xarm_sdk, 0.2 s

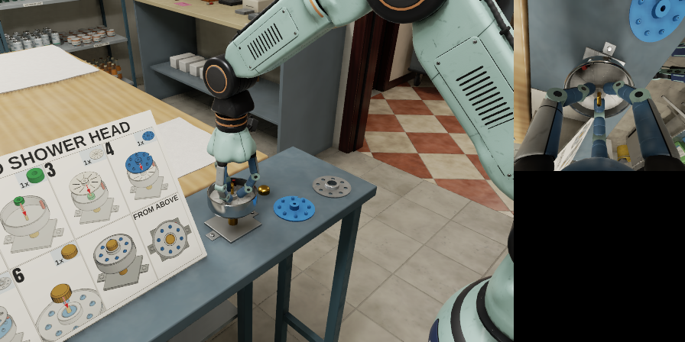R 436 -277 87, 0 0 -100, -61 79 0, 15, tips 0 -16 146, 13 8 146, -14 8 146. Base. Camera 351 448 590, 4 -85 -53, -100 -6 1
arm.set_servo_cartesian([436.5, -276.8, 87.4, -179.9, 0.3, -142.2])
arm.set_gripper_position(93)
arm.move_thumb(0.0, -15.5, 146.0)
arm.move_index(13.5, 7.7, 146.1)
arm.move_middle(-14.1, 8.0, 146.3)
base.move(0.0, 0.0, 0.0)

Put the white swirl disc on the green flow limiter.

arm.set_servo_cartesian([436.5, -276.8, 86.8, -179.9, 0.3, -142.2])
arm.set_gripper_position(7)
arm.move_thumb(0.0, -13.5, 145.0)
arm.move_index(9.5, 6.1, 144.6)
arm.move_middle(-10.0, 6.0, 144.3)
base.move(-0.1, 0.0, 0.0)
